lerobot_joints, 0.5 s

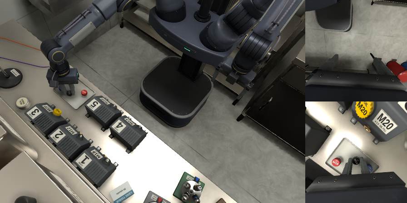R joints -9 81 -45 32 33 67 124, 710 -188 30, 10 11 -99, 71 -70 0, 23. L joints 2 4 -16 125 -25 48 -2, 316 325 164, 0 0 -100, 0 100 0, 110. Torso joints 468. Camera 893 351 840, -42 -26 -87, -64 77 8
{"right_j1.pos": -8.8, "right_j2.pos": 80.9, "right_j3.pos": -44.6, "right_j4.pos": 31.9, "right_j5.pos": 32.9, "right_j6.pos": 67.3, "right_j7.pos": 123.8, "right_grip.pos": 21, "left_j1.pos": 2.1, "left_j2.pos": 3.6, "left_j3.pos": -15.5, "left_j4.pos": 124.6, "left_j5.pos": -24.6, "left_j6.pos": 48.4, "left_j7.pos": -1.7, "left_grip.pos": 100, "t1.pos": 467.5}

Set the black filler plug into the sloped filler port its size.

{"right_j1.pos": -19.9, "right_j2.pos": 67.8, "right_j3.pos": -38.2, "right_j4.pos": 52.4, "right_j5.pos": 24.4, "right_j6.pos": 55.4, "right_j7.pos": 78.6, "right_grip.pos": 0, "left_j1.pos": 2.1, "left_j2.pos": 3.5, "left_j3.pos": -15.5, "left_j4.pos": 124.6, "left_j5.pos": -24.6, "left_j6.pos": 48.5, "left_j7.pos": -1.6, "left_grip.pos": 100, "t1.pos": 467.5}
